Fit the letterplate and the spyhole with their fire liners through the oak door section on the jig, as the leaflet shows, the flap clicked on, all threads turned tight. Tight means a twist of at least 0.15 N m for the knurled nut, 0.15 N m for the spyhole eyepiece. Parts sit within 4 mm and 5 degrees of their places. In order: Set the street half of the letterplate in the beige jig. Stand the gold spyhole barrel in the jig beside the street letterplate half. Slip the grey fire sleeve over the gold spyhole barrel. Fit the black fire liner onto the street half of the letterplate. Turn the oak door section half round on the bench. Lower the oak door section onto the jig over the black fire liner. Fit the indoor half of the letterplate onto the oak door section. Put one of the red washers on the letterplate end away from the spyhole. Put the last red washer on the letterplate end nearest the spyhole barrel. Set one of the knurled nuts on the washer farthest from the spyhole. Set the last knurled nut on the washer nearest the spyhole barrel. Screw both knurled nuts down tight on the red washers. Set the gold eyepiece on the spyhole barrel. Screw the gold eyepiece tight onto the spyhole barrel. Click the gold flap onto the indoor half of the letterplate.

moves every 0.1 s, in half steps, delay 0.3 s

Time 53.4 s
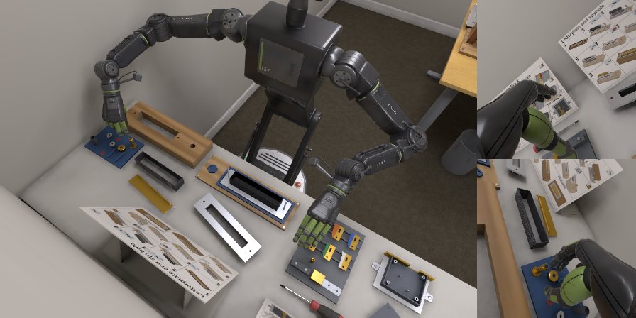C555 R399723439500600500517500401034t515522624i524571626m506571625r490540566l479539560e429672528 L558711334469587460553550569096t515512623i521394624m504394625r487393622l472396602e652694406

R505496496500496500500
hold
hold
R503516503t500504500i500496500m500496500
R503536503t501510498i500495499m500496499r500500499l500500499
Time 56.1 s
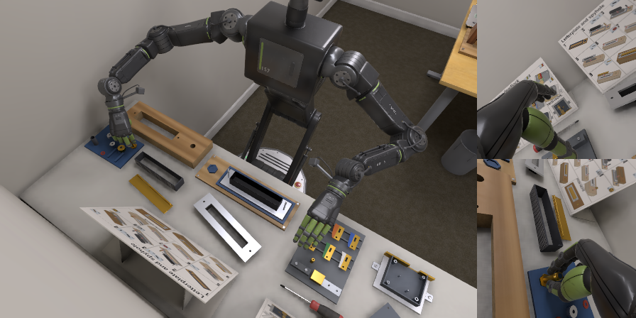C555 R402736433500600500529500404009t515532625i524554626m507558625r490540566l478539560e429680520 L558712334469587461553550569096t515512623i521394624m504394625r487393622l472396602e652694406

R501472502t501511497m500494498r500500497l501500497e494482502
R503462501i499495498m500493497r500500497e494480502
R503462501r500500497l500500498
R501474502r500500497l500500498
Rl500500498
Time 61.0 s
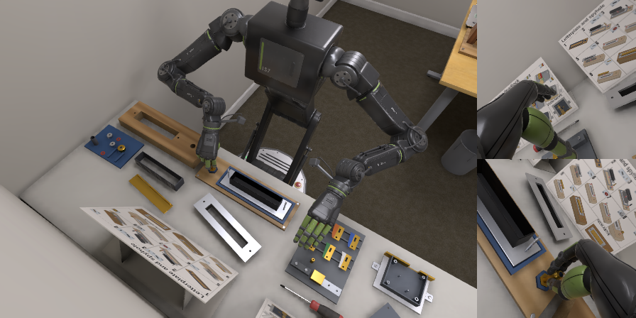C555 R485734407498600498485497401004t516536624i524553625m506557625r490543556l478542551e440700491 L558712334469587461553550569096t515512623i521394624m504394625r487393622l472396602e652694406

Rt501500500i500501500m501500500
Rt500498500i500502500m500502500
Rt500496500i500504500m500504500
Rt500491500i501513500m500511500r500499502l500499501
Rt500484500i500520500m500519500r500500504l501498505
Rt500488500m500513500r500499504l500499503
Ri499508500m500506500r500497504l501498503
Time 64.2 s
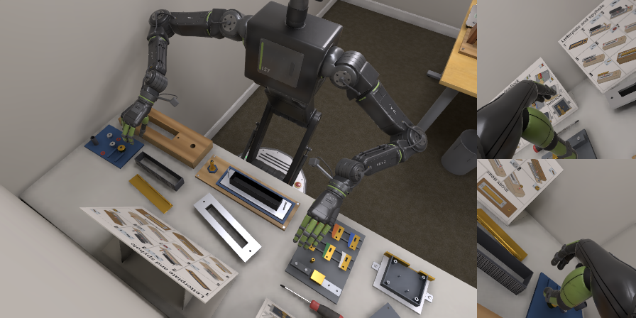C555 R407720426476594476453467418041t515519624i524574625m506575625r490540566l478539560e431671534 L558712334469587461553550569096t515512623i521394624m504394625r487393622l472396602e652694406

R399504523516514480500
R399504523518514480500
R403504523516514482500
R423510519512512486500
R455522512508508492500
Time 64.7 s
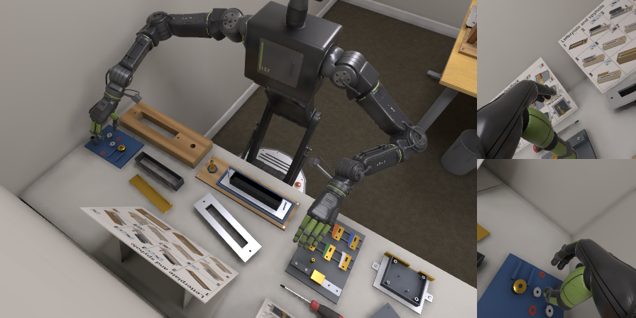C555 R381721432489599490439485422041t515519624i524574625m506575625r490540566l478539560e429672527 L558712334469587460553550569096t515512623i521394624m504394625r487393622l472396602e652694406

R482522508
R495510504
hold
R503498501500500500500
hold
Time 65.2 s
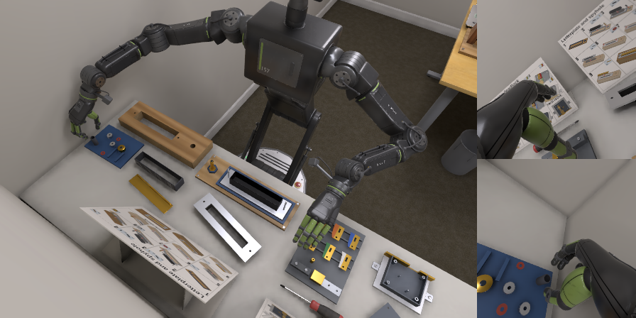C555 R365726436500600500432500427041t515519624i524574625m506575625r490540566l478539560e427675514 L558712334470587461553550569096t515512623i521394624m504394625r487393622l472396602e652694406

hold
R497512499t500504500i500496500m500496500
R495526498
R495534498
R497532499t500507499i500497500m500496499r500500499l500500499
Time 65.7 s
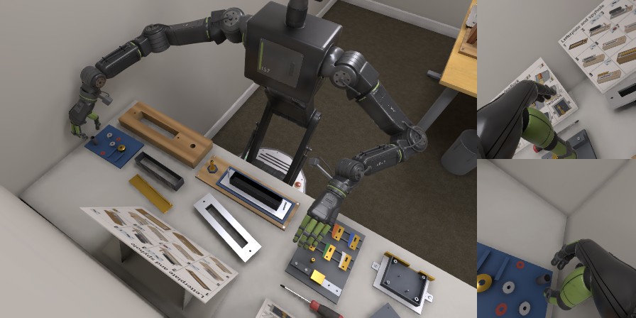C555 R364727436500600500432500427040t515519624i524574625m506575625r490540566l478539560e427675514 L558712334469587460553550569096t515512623i521394624m504394625r487393622l472396602e652694406

R500530500t499501500i500500501m500499500r500500501l501500500
R501524502t500508499i499496500m500495499r500500499l501500499
R503514501t500497501i500501500m500501501r500500501l500500501
Rt500497501
hold
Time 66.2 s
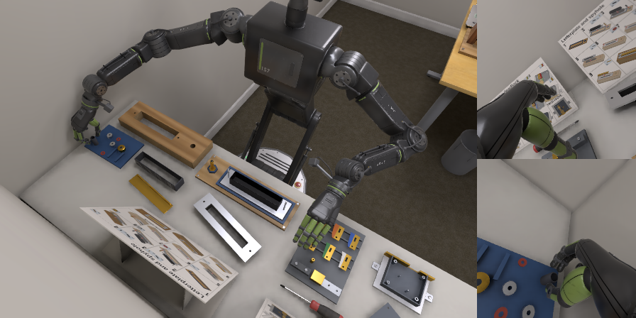C555 R363736436500600500432500427029t515526623i524570625m506569625r490540566l479539559e428679511 L558712334469587461553550569096t515512623i521394624m504394625r487393622l472396602e652694406

hold
hold
hold
R503496501
R504496500
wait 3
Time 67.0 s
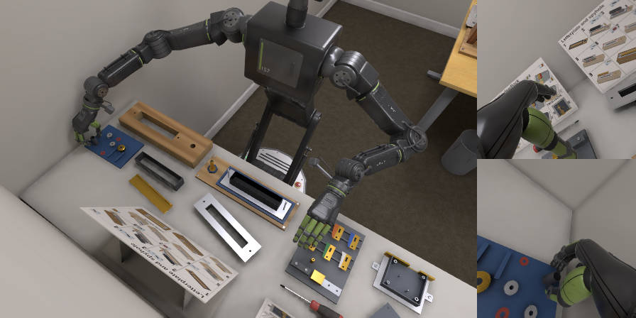C555 R363737436500600500432500427032t515524624i524571625m506570626r490540567l478539560e428680511 L558712334469587460553550569096t515512623i521394624m504394625r487393622l472396602e652694406

Rt500505500i500496500m500494500
hold
R503496501t500505500i500495500m500494500
Rt500504500i500495500m500494500
Rt500504500i500495500m500494500
Rt500504500i500495500m500494499
Rt500499500i500495500m500499499
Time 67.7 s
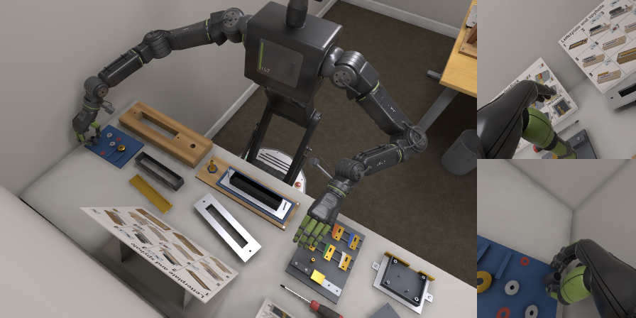C555 R363737436500600500432500427022t515528624i524566625m506564626r490540567l478539560e428680511 L558712334469587460553550569096t515512623i521394624m504394625r487393622l472396602e652694406

Ri500495500
Ri500495500
Ri500495500
Ri500495500
Rt500502500i500497500
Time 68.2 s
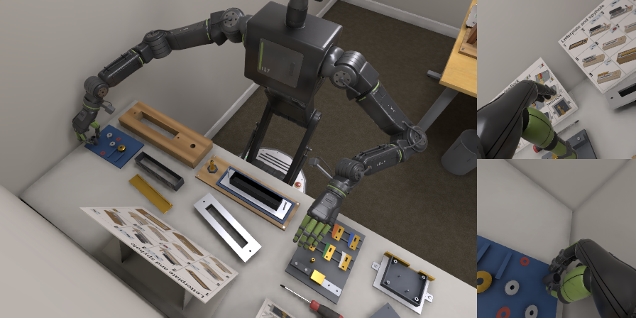C555 R363737436500600500432500427016t515529625i524558625m507561625r490540567l478539560e428680511 L558712334469587460553550569096t515512623i521394624m504394625r487393622l472396602e652694406

Rt500507498i499498499m500497499r500500498l501500499
Rt500508498r500500497l501500497
R501490502m500497499r500500497
R501478502t501507499i499496499m499496499r500500497l500500497e496488502
R501468502t501508498i499495498m499495498r500500497e494482502
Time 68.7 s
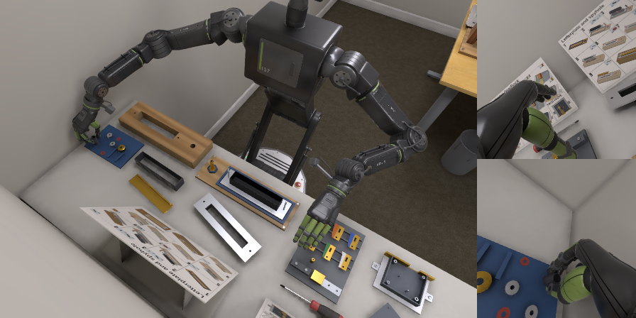C555 R363737436500600500432500427013t515529625i524554626m507560625r490540566l479539560e428680511 L558712334469587460553550569096t515512623i521394624m504394625r487393622l472396602e652694406

R503462501r500500497l500500498
R503466501t500509498r500500497l501501498
Rr500500497l501501498
hold
Rr500501498l500500498
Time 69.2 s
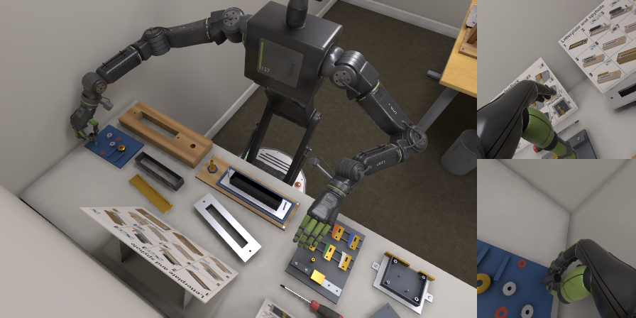C555 R363731436500600500432500427011t515531624i524554625m506560625r490540561l479539556e428677512 L558711334469587460553550569096t515512623i521394624m504394625r487393622l472396602e652694406

hold
R508490499
R521476498500498500500r499501499l500501499
R544468492502492499500
R572468485502488499500
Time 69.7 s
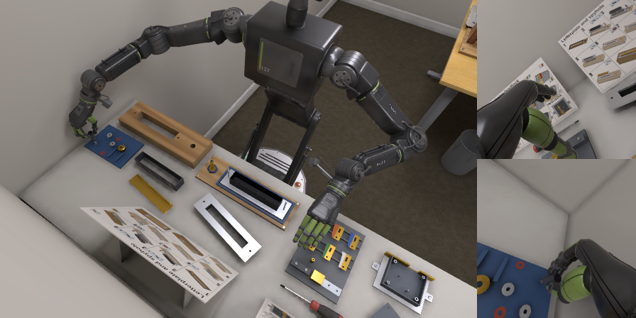C555 R364729436500600500432500427011t515531624i524554625m506560625r490541558l479540552e427676512 L558712334469587461553550569096t515512623i521394624m504394625r487393622l472396602e652694406

R589470480500486500500r500502499
R595468478500486500500t500510497m500495498l500501499
R597468477502484499500t500511497i499495499m500494498
R597470477502484499500t500512496i499495498
R597470477502484499500t500511497
